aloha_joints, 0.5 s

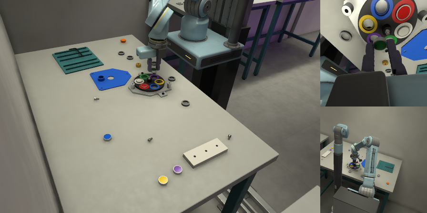R joints -15 41 31 102 -42 52 -38, 480 301 78, 0 0 -100, 99 -11 0, 23. Torso joints 530. Base. Camera 923 1000 543, -44 -65 -62, -85 52 6
[-0.257, 0.715, 0.533, 1.781, -0.734, 0.909, -0.659, 0.32, 0.530, 0.000, 0.000, 0.000]

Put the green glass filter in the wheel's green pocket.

[-0.179, 0.763, 0.516, 1.817, -0.762, 0.830, -0.656, 0.19, 0.530, 0.000, 0.000, 0.000]
